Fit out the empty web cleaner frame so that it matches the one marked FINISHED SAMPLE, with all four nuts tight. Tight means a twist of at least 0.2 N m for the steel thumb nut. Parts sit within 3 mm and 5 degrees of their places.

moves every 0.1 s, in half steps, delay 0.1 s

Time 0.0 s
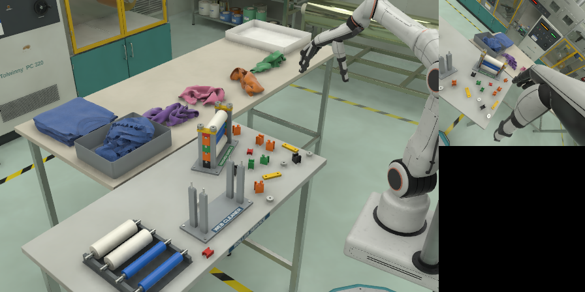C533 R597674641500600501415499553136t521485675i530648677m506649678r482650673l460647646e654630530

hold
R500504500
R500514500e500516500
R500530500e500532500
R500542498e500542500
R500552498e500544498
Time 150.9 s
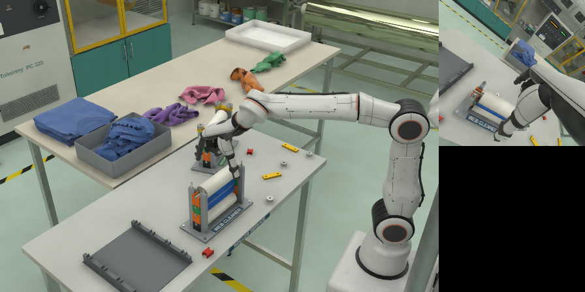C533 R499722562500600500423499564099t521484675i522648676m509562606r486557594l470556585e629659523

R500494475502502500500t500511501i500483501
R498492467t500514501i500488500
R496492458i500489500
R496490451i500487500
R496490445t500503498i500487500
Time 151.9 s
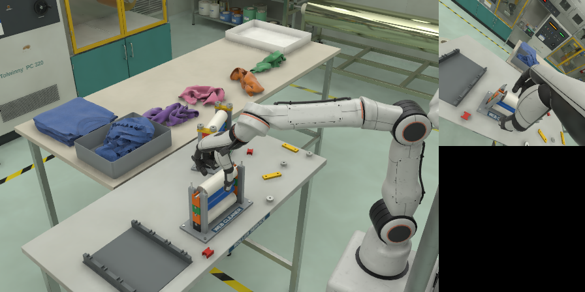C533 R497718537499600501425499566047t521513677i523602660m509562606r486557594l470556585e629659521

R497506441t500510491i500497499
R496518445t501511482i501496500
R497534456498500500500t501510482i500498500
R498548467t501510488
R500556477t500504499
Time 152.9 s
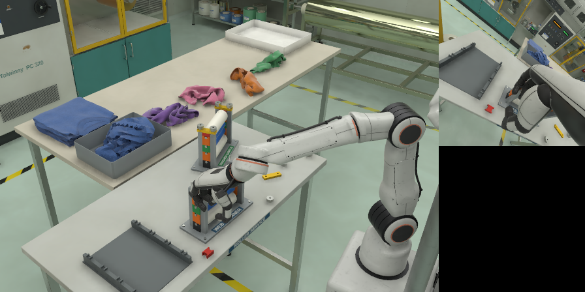C533 R495739519500600501425499566022t523534655i524593656m509562605r486557594l470556585e623659519

R500558498t500504499i500498499
R500554498t501508498i501493497m500500496r500500496l500501497
R502548499t500501500i500499500m500501500r499500500l501500500
R502544499t500500501i499502501m500500501r500500501l500500501
R502538499i499504502
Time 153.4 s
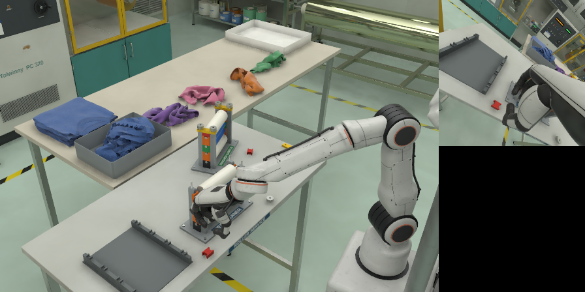C533 R494755518500600501425499566015t524540653i525591655m509562603r486557592l470556584e620660518

R502532499
R502524500
R502520500
R502514500500502500500
R502510500
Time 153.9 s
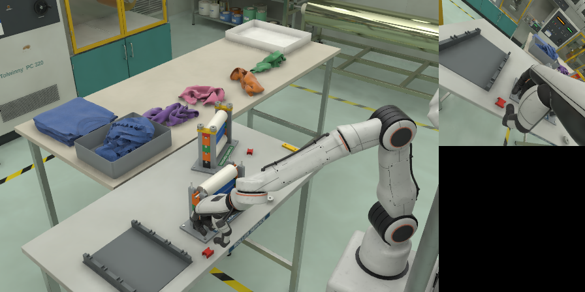C533 R494763517500600501425499566017t524539655i524594657m509561605r486557594l469556585e617660517

hold
hold
hold
R496514499
R492532498500498502500
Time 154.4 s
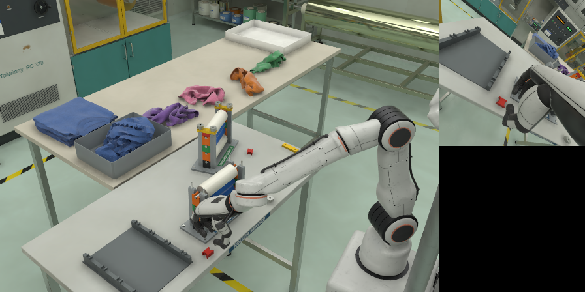C533 R494764517500600501426499567017t524539655i524594657m509561605r486557594l469556585e616661517

R492544498
R496544499t500505500i500497500
R498538500t501507500i501495500
R500528500i501495500
R502514500i501494500
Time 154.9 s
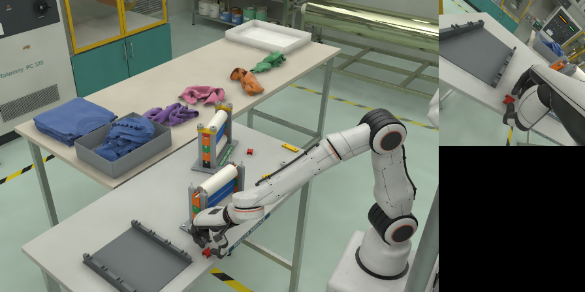C533 R492775517499600501425499566010t524544655i525590657m509561605r486557594l469556585e610662516

Ri500495500
Ri501494500
Rt500498500i500499499
Rt500501499i500498498m500501498r500500498l501500498
Rt500504497i500496497m500500495r500500496l501501496
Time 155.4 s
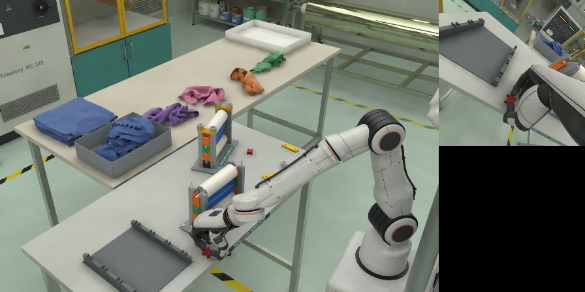C533 R492776517499600501425499566007t525545655i525586657m509561605r486557594l469556585e610663516

Rr500500496
Rt500504499i500497499m500500495r500500496l501501496
R502494500i501496499m500500496r500500496l500501497
R501474502t501505499m500500496r500500496l500501497
R501448502t501506498i501495498m500500496r500501496l500501497
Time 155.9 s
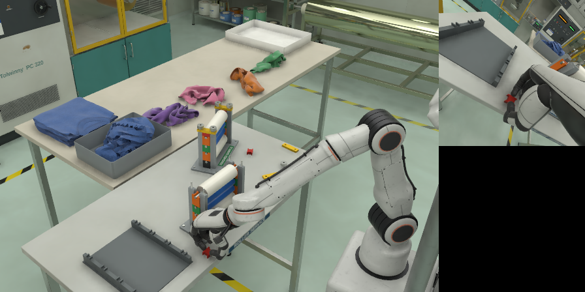C533 R492775517499600501425499566006t524546654i525585656m509562597r486557587l470557579e610662516

R503412505498502500500i501494498m500500496r500501496l500501497
R505386505499504498500m500500496r500501496l500501497
R504370507500506498500m500501496r499501496l500501497
R506370510500506498500
R509372521499514498500m500502498r499502498l500500498
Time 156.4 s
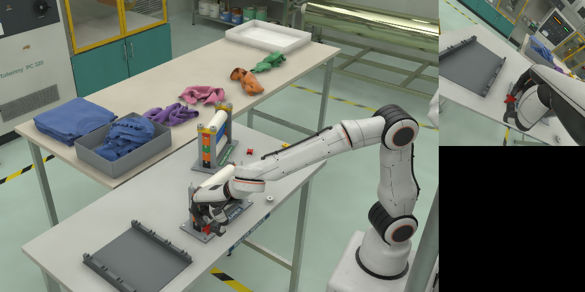C533 R493748518499600500427499569006t525546654i526584657m509562591r486558581l469559574e618660518

R515380539499526498500
R527410565499544498500
R535442588497560497500m500500499r500502499
R536474600497566497500
R538490603497568495500
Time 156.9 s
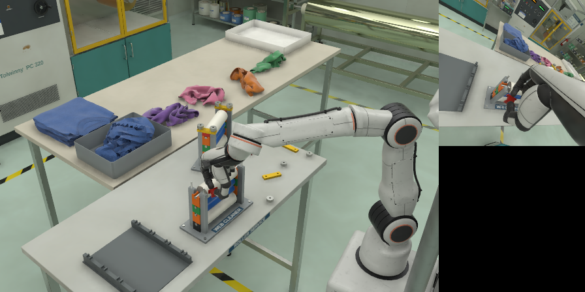C533 R499725533499600497457502590007t525546654i526584657m509564589r486561580l469559573e621660519

R538498601499568496500
R540498601499570496500
R540500601499568496500
R540500601499568498500
R539500599499568498500
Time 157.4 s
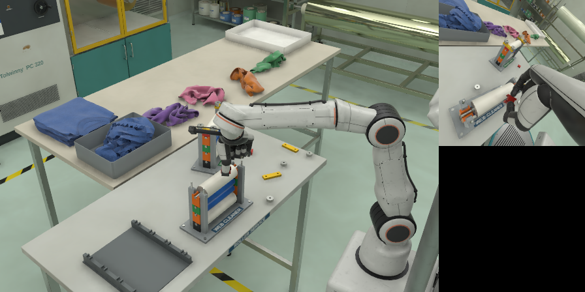C533 R509724560498600494519506598007t525546654i526584657m509564589r486561579l469559572e613661522

R539502597499566498500
R533516581499554498500
R527532565500544498500
R517538537500526498500
R509532515
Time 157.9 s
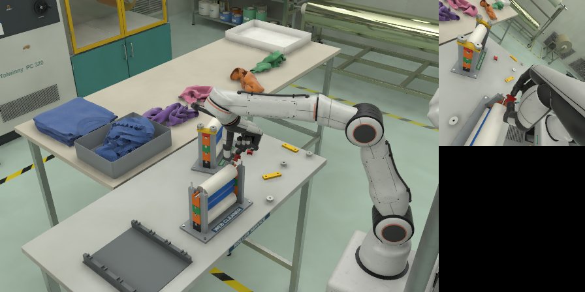C533 R516728581494600493564509577007t525546654i526584657m509564589r486561579l469559572e603665530

R505518503502502499500
hold
hold
R502498499
hold
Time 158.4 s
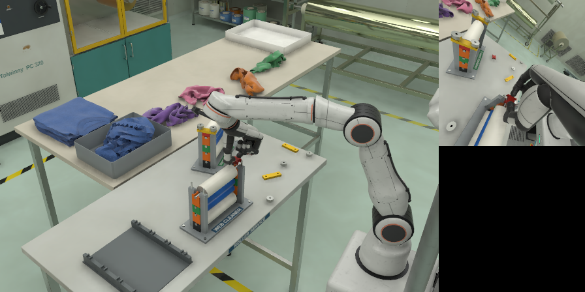C533 R517731581495600494565508575007t525546654i526584657m509564589r486561579l469559572e602666530

hold
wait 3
R502498499501500502500
R503500497503502505500
R502504499503502505500
R502508499
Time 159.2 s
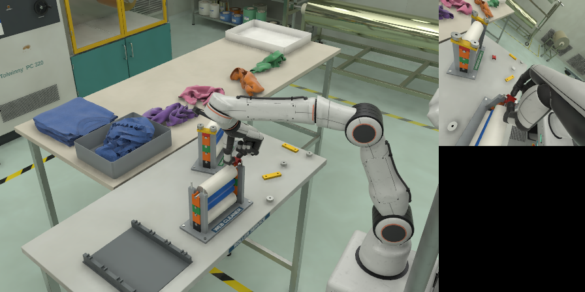C533 R516732581493600496566508575007t525546654i526584657m509564589r486561579l469559572e603665530

R502508500
R502506500
R504504501
hold
hold
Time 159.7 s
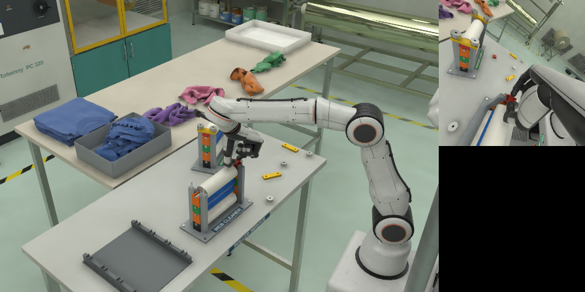C533 R516734581493600496566508575007t525546654i526584657m509564589r486561579l469559572e603665530

hold
Rt501505498i500496498
Rt500502499i500498499
Rt500499500i500501500
Rt500498500
Rt500498500i500503500
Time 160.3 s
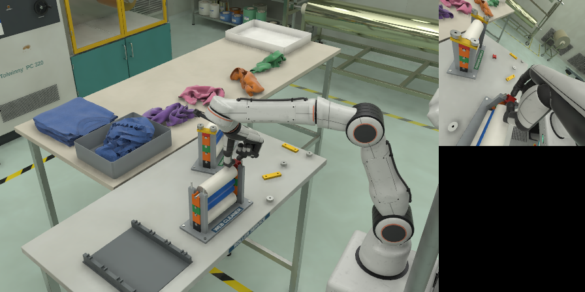C533 R517734581493600496566508575007t525546654i525584657m509564589r486561579l469559572e603665530

Rt500497500i500505500m500499502r500499501l500499501
Rt500494500i499508500m500499508r500496504l501497504
Rt500495500m500499508r500496506l501497508
Rm500500509r500498508l501498506
Rm500500508l501500503
